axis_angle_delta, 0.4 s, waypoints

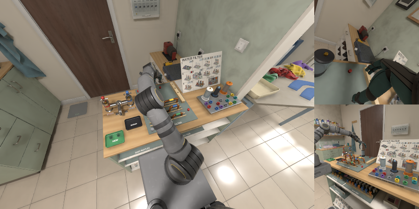R 640 -82 1013, 4 -5 -100, 67 -74 6, 65, tips 12 0 104, 17 78 105, 4 78 106. Base. Head -19 51. Camera 12 134 1545, 60 -20 -78, -32 -95 0

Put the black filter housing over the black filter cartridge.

position: 8.9 7.4 -1.5; rotation: -0.02 -0.06 1.00 29.8; gripper: 6.6; thumb: 0.0 0.0 0.0; index: 0.0 0.0 0.0; middle: 0.0 0.1 0.0
